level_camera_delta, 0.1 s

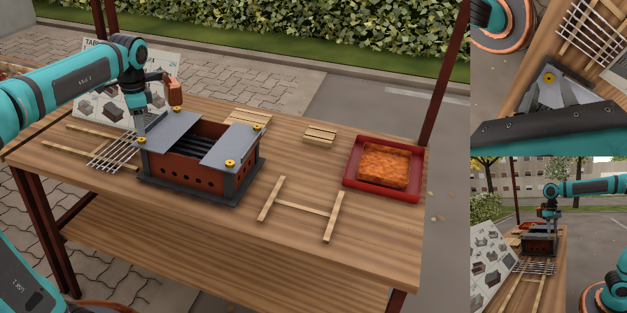R -272 609 980, 0 100 0, -36 0 93, 39. Base. Camera 796, 0 59 81, 100 0 0

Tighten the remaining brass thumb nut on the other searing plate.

R500514501500500500500 B500500500
